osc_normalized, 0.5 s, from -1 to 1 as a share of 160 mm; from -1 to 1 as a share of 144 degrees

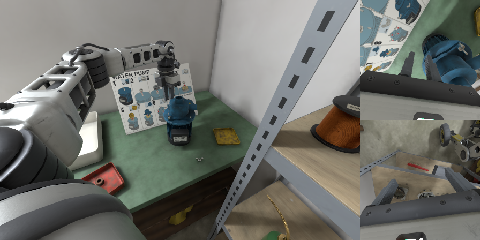R 13 -457 46, 0 0 -100, 0 100 0, 110. L 523 457 179, -1 -6 -100, -7 -100 6, 26. Base. Head 39 39. Camera 107 54 519, 60 49 -63, 63 -78 0

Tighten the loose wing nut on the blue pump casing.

[0.000, 0.000, 0.000, 0.000, 0.000, 0.000, -1.00, -0.144, -0.076, -0.012, -0.032, 0.000, 0.000, 0.52, 0.000, 0.000, 0.000, 0.000, 0.000]
